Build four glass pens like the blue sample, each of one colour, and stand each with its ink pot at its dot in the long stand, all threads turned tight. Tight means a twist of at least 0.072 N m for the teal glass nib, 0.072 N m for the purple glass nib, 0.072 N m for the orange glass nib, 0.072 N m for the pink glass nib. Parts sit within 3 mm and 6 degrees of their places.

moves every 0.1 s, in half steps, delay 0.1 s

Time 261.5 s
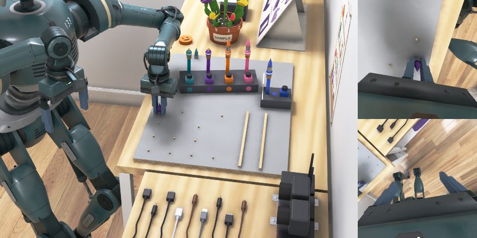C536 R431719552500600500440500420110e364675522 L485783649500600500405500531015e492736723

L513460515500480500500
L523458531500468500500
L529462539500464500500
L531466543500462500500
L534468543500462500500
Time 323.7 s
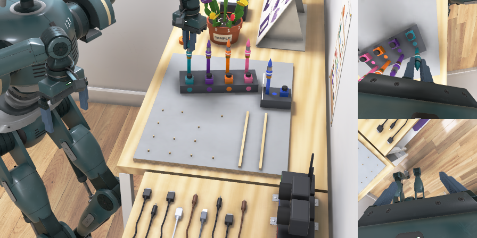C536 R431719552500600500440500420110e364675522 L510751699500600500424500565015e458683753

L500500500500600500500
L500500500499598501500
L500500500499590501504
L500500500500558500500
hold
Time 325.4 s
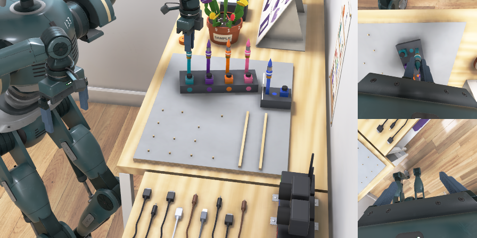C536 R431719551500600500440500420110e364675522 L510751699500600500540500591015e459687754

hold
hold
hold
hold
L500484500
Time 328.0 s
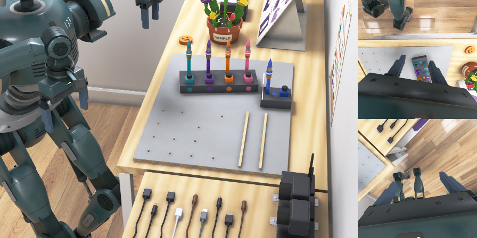C536 R431719552500600500440500420110e364675522 L478723693500600500541500591060e441683757

done
